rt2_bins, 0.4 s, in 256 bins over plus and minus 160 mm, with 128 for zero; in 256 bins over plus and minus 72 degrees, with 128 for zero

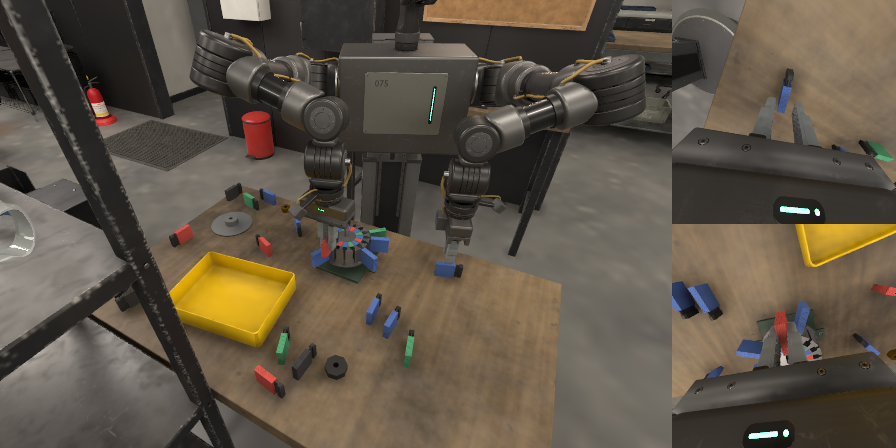R 500 -174 119, 0 -1 -100, -40 -92 1, 11. L 463 110 72, 0 0 -100, 100 -8 0, 25. Base. Camera 1118 -101 641, -80 -7 -60, -8 100 -1

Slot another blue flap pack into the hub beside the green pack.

0 129 130 127 128 128 128 255 128 128 128 128 128 128 198 128 128 128
